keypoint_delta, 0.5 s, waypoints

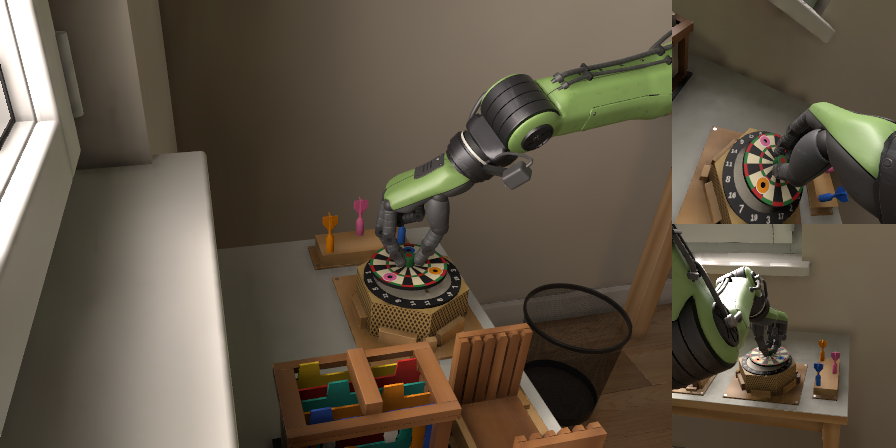R 102 452 652, -1 100 0, -99 -1 16, 7, tips 15 34 124, 23 56 125, 6 57 126, -10 42 56. Base. Camera 1295, 1 53 85, 100 -2 0

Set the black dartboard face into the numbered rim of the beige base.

R506505498492499501507499498t501512496i499495498m500493497r500500500 B500500500
